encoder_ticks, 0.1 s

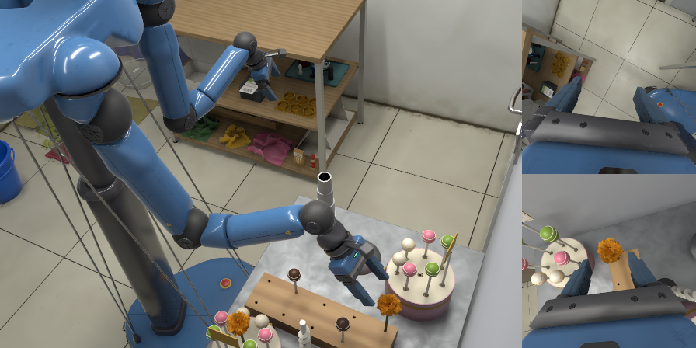R joints 7 12 101 -13 -76 -160, 617 -333 213, 56 -29 -78, -47 -88 -1, 66. L joints 53 -8 121 6 -91 121, 322 499 163, 30 23 -93, -8 -96 -27, 94. Torso joints 803. Base. Camera 537 -994 1290, -14 68 -72, 99 9 -11
2131,2179,3199,1901,1184,226,66,2651,1952,3423,2116,1014,3425,94,803,0,0,2048

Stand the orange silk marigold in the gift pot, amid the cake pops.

2133,2178,3192,1901,1195,225,66,2652,1951,3424,2116,1014,3424,94,803,0,0,2048
